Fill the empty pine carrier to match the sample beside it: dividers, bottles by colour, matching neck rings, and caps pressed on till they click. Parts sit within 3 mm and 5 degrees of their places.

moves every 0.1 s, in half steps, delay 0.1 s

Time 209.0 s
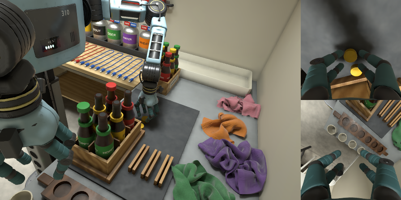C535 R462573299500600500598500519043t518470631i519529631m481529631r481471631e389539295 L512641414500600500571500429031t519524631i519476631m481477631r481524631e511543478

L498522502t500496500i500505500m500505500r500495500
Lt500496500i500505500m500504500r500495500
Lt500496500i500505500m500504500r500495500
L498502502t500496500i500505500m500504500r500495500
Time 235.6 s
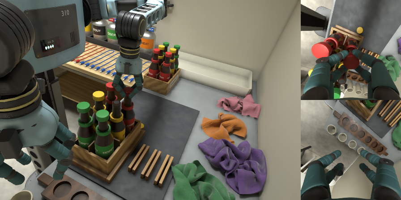C535 R462573299500600500598500519043t518470631i519529631m481529631r481471631e389539295 L492589386500600500600500494007t521510629i519487630m481489629r481513630e510531460

L499510504
L499516504
L500516502
L501516504t497490495i500518491m500515492r500481491
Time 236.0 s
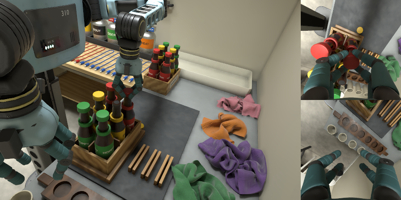C535 R462573299500600500598500519043t518470631i519529631m481529631r481471631e389539295 L491590386500600500600500494007t521510629i519487630m481489629r481513630e510532460

Lt497489495i500521490m500518491r500478490
L501514504t497487494i500523488m500520490r500476488
hold
hold
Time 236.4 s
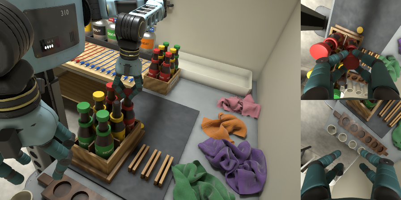C535 R462573299500600500598500519043t518470631i519529631m481529631r481471631e389539295 L492590386500600500600500494006t521510629i519488630m481489629r481513630e510532460

hold
Lt499490495i500520490m500517492r500479490
Lt499500499i500507496m500505497r500492496
Lt499511502i500493501m500491502r500507501
Lt498515503i500487502m500486503r500512502
Lt498516503i500486502m500484503r500514502
Lt497512501i500487501m500485502r500513501
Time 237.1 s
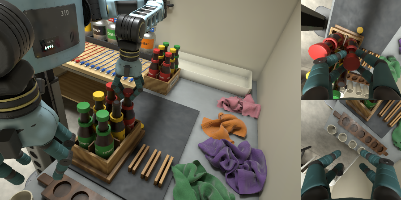C535 R462573299500600500598500519043t518470631i519529631m481529631r481471631e389539295 L492592386500600500600500494029t520523631i519478631m481479631r481522631e510533460

Lt498503500i500495500m500494500r500505500
Lt499499500i500499500m500499500r500501500
L496494503i500502500m500502500r500498500
L498490502
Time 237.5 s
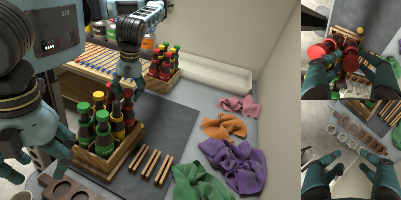C535 R462573299500600500598500519043t518470631i519529631m481529631r481471631e389539295 L492592386500600500600500494037t518526631i519473631m481473631r481527631e510533460

L500488502
Lm500501500
hold
hold
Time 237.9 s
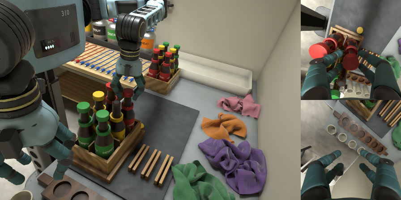C535 R462573299500600500598500519043t518470631i519529631m481529631r481471631e389539295 L492591386500600500600500494035t518526631i519474631m481474631r481526631e510532460

hold
L499480504
L501460506t500505500i500495500m500495500r500505500
L509442519500504500500
L522438535500508500500
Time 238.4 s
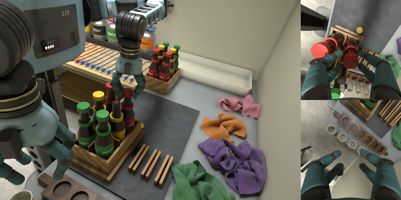C535 R462573299500600500598500519043t518470631i519529631m481529631r481471631e389539295 L492587386500600500600500494039t518528631i519473631m481473631r481528631e510530461

L537456555500512500500
L550486571500514500500
L556524580500514500500
L556556580500516500500
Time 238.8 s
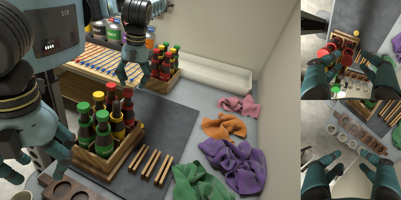C535 R462573299500600500598500519043t518470631i519529631m481529631r481471631e389539295 L498581394500600500599500488044t518530631i519470631m481470631r481530631e511530471

L548588569500516500500
L537610555502518500500
L525628538502518500500e501550532
L514638524502516498500
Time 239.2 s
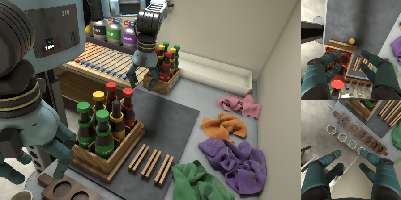C535 R462573299500600500598500519043t518470631i519529631m481529631r481471631e389539295 L505595404500600500598500479045t518530631i519470631m481470631r481531631e511537481

L507642515
L501644508500506498500
L499642504
L498636502
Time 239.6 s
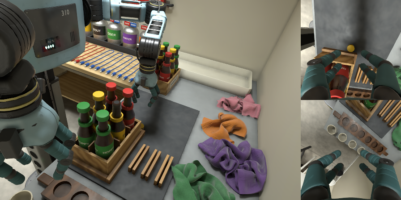C535 R462573299500600500598500519043t518470631i519529631m481529631r481471631e389539295 L507616406500600501596500473045t518531631i519470631m481470631r481531631e511546480

L498616502
L496590503
L496556501
hold
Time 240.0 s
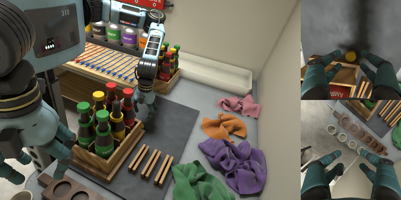C535 R462573299500600500598500519043t518470631i519529631m481529631r481471631e388539295 L507634406500600501596500473045t518531631i519470631m481470631r481531631e511553478

hold
hold
hold
hold
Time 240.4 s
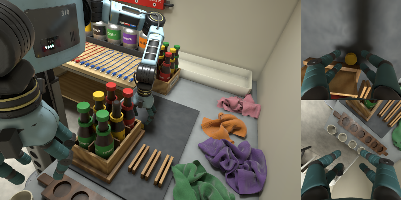C535 R462573299500600500598500519043t518470631i519529631m481529631r481471631e388539295 L507636406500600500596500473045t518531631i519470631m481470631r481531631e511554477

L501508504
L503516504
L503528504e499510494
L501536504t500494500i500505500m500505500r500495500e499512492
L500536502e498514490
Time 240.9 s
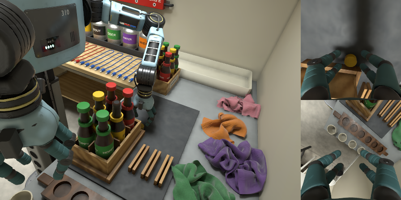C535 R462573299500600500598500519043t518470631i519529631m481529631r481471631e389539295 L507640406500600500596500473043t518530631i519470631m481470631r481530631e510555477

L498532502m500505500r500495500e499512492
L498522502t500496500i500505500m500505500r500495500
Lt500496499i500504499m500504499r500495499
Lt500491498i500512497m500513497r500487497
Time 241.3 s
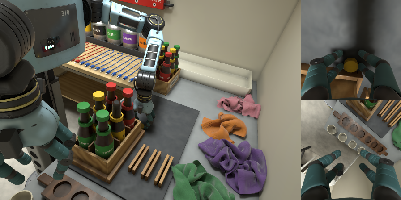C535 R462573299500600500598500519043t518470631i519529631m481529631r481471631e389539295 L507644406500600500596500473031t518523631i519476631m481475631r481525631e510557476

Lt500487495i500520493m500521493r500479493
Lt500491496i500515495m500518494r500482494
Lt500491496i500514494m500523491r500476491
Lt500494498i500509496m500526490r500474490
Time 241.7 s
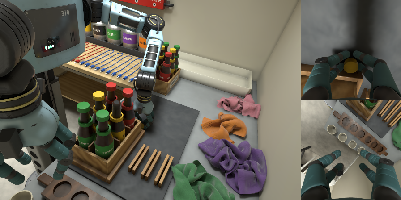C535 R462573299500600500598500519043t518470631i519529631m481529631r481471631e389539295 L507644406500600500596500473002t518511627i519493625m481477631r481524631e510557476

Li500507497m500526489r500474489
hold
Lt500503501i500496502m500517494r500482494
Lt500509503i500486505m500507498r500493498
Lt500512504i500483506m500503499r500497499
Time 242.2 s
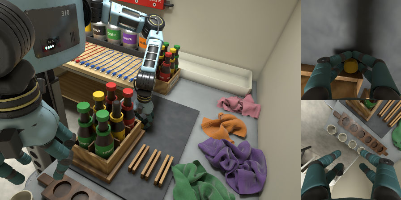C535 R462573299500600500598500519043t518470631i519529631m481529631r481471631e389539295 L507644406500600500596500473003t518512627i519493626m481476631r481524631e510557476

Lt500503501i500495502m500513496r500487496
Lt500492497i500511496m500523492r500477492
Lt500487495i500518492m500527489r500473489
Lt500491496
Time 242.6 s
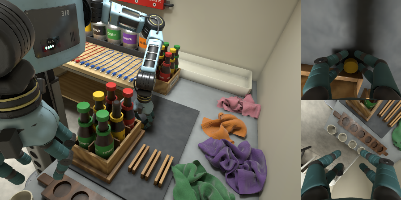C535 R462573299500600500598500519043t518470631i519529631m481529631r481471631e389539295 L507644406500600500596500473001t518510627i519493626m481477630r481523631e510557476

L498500502t500496499i500507497
Lt500501500i500500501m500522492r500478492
Lt500507503i500491504m500512497r500488497
Lt500512504i500483505m500503499r500497499
Lt500508503i500488504m500507498r500493498
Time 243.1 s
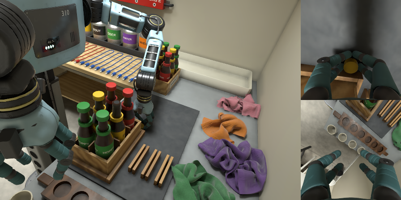C535 R462573299500600500598500519043t518470631i519529631m481529631r481471631e389539295 L507644406500600500596500473009t518514628i519489627m481476631r481524631e510557476

Lt500497499i500503499m500518494r500482494
Lt500487495i500517492m500527489r500473489
hold
Lt500494497i500511495m500526490
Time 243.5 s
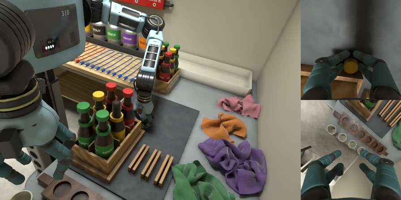C535 R462573299500600500598500519043t518470631i519529631m481529631r481471631e389539295 L507644406500600500596500473000t518508626i519495624m481477630r481523630e510557476

Li500504499
Lt500504502i500496503m500517495r500483495
Lt500510503i500486505m500507498r500493498
Lt500512505i500483506m500503500r500497500
Lt500503501i500495501m500513496r500487496
Lt500491497i500511495m500523492r500477492
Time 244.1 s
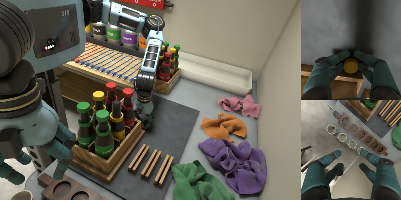C535 R462573299500600500598500519043t518470631i519529631m481529631r481471631e389539295 L507644406500600500596500473018t518518630i519484629m481476631r481524631e510557476

Lt500487494i500519491m500527489r500473489
Lt500490496i500514494
Lt500496498i500507497
Lt500500501i500500501m500522492r500478492
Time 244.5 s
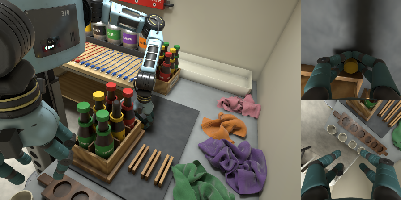C535 R462573299500600500598500519043t518470631i519529631m481529631r481471631e389539295 L507644406500600500596500473000t518508626i519496624m481477630r481523630e510557476

Lt500507503i500491504m500512497r500488497
Lt500512504i500483506m500502499r500497499
Lt500508502i500488504m500507498r500493498
Lt500497499i500503499m500518494r500482494
Lt500487495i500517492m500527489r500473489
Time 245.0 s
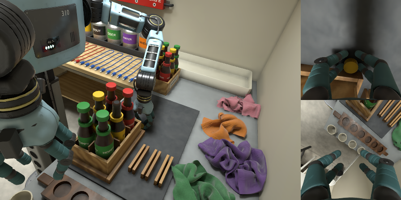C535 R462573299500600500598500519043t518470631i519529631m481529631r481471631e389539295 L507644406500600500596500473018t518518629i519483629m481476631r481524631e510557476

hold
Lt500494498i500511495
Lt500501500i500501500m500522492r500478492
Lt500507503i500491504m500512497r500488497
Lt500512504i500483506m500503500r500497500
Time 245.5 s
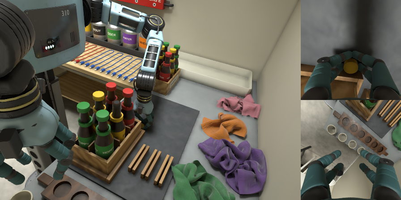C535 R462573299500600500598500519043t518470631i519529631m481529631r481471631e389539295 L507644406500600500596500473000t518509626i519495625m481477630r481523630e510557476

Lt500508503i500488504m500507498r500493498
Lt500497499i500503499m500518494r500482494
Lt500487495i500517492m500527489r500473489
Lt500488495
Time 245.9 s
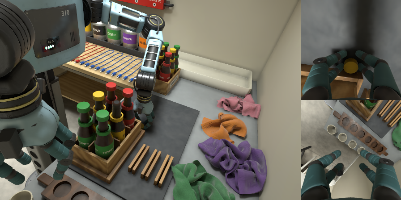C535 R462573299500600500598500519043t518470631i519529631m481529631r481471631e389539295 L507644406500600500596500473012t518515629i519487628m481477631r481524631e510557476

Lt500494497i500511495
Lt500501500i500501500m500522492r500478492
Lt500507503i500491504m500512497r500488497
Lt500512504i500483506m500502499r500497499
